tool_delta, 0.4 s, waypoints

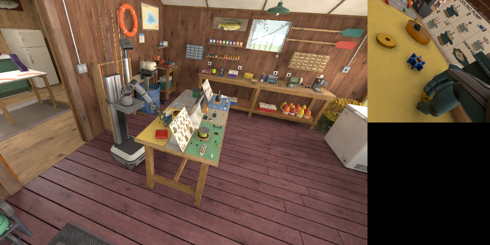R -188 985 1642, 0 100 0, 99 0 10, 23, tips 13 22 104, 18 57 105, 3 58 105. Base. Camera 998, 4 52 85, 100 -8 0

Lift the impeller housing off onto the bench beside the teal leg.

R479491416486521527501t500499499i500500500m500500500 B500500500
